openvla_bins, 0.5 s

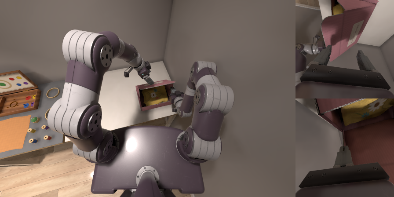R 178 -71 846, -18 -67 72, -98 13 -13, 2. L 13 -134 718, 44 33 84, -23 -86 46, 80. Base. Head 0 62. Camera 1651, 0 -47 -88

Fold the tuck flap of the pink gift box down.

128 128 128 128 128 128 8 140 146 144 128 128 128 218 128 128 128 128 128
